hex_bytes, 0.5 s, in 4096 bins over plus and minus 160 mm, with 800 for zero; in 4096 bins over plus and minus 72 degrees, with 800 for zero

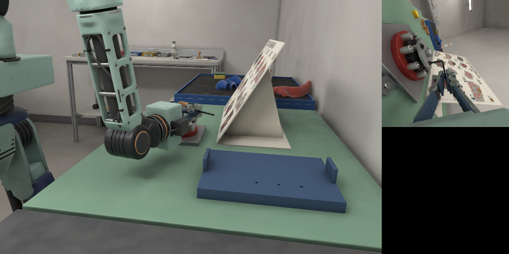R 14 203 828, 47 0 88, 0 -100 0, 8. Base. Camera 1137, 1 29 96, 100 -2 0

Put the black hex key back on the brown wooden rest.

802808801800800800FFE800800800
